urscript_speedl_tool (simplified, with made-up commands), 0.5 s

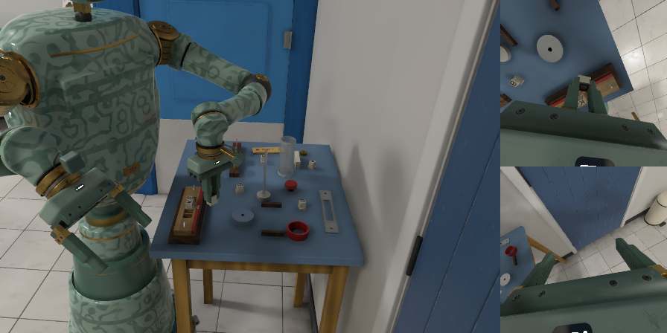R -194 450 514, 72 63 -28, -36 0 -93, 110. L -80 606 878, 1 100 -1, -72 0 -70, 16. Base. Camera 717, 2 51 86, 100 -3 0

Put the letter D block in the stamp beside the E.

right: speedl(in_tool([0.000, 0.000, 0.000, 0.00, 0.00, 0.00]), a=5)
right: rq_move(0)
left: speedl(in_tool([-0.177, -0.013, 0.019, -0.01, 0.02, 1.38]), a=5)
left: rq_move(255)
set_base([0.000, 0.000, 0.000])
